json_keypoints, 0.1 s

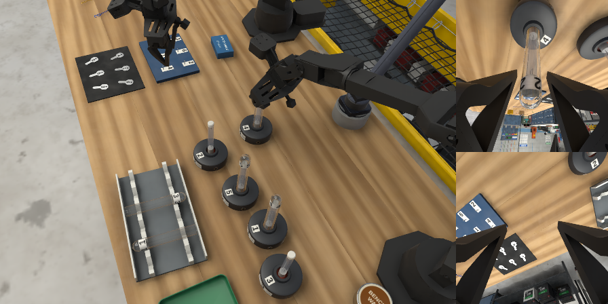R 485 -157 203, -3 1 -100, 39 92 0, 66. L 286 -18 135, 21 -45 -87, 90 43 0, 38. Camera 575 558 782, -20 -55 -81, -96 29 4
{"right": {"points": [489.2, -158.8, 323.3, 468.7, -196.7, 203.3, 501.9, -117.3, 203.4]}, "left": {"points": [261.0, 35.9, 239.1, 312.6, -5.0, 134.7, 260.2, -30.3, 134.9]}}

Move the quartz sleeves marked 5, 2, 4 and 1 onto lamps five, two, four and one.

{"right": {"points": [489.4, -158.6, 323.1, 468.7, -196.6, 203.2, 501.8, -117.3, 203.1]}, "left": {"points": [260.7, 36.1, 227.9, 309.4, -6.2, 123.5, 263.1, -28.6, 123.7]}}
